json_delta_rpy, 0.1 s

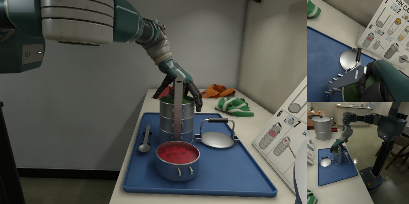R 559 -63 135, -13 7 -99, 91 -39 -14, 87, tips 21 -25 118, 19 31 85, 3 123 121, -15 121 116, -18 33 81. Camera 432 -657 325, 9 95 -30, 100 -9 -1

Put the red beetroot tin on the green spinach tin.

{"arm": {"grip": 0.88, "thumb": {"thumb_x": -1.6, "thumb_y": 1.7, "thumb_z": 0.8}, "middle": {"middle_x": 1.0, "middle_y": -1.2, "middle_z": 0.5}}}
